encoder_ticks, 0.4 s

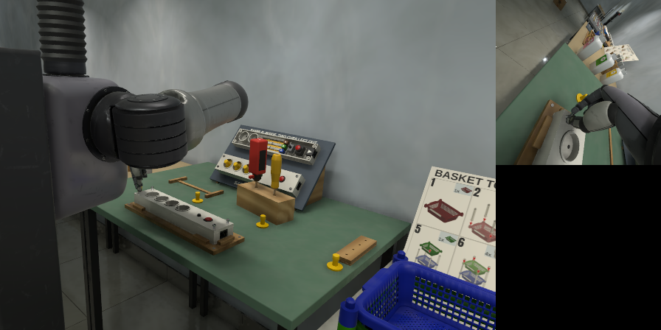R joints 98 -1 66 89 -113 -38 47, 436 226 70, 5 -3 -100, 51 86 0, 0, tips 12 31 105, 13 49 105, 6 36 60, -9 35 53. Torso joints 763. Base. Camera -343 -532 433, 86 43 -26, 46 -89 5
3159,2032,2797,3065,767,1621,2582,0,12,31,105,13,49,105,6,36,60,-9,35,53,763,0,0,2048

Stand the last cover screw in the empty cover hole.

3184,2019,2795,3084,732,1591,2618,0,12,32,104,13,47,105,5,36,60,-9,35,53,763,0,0,2048
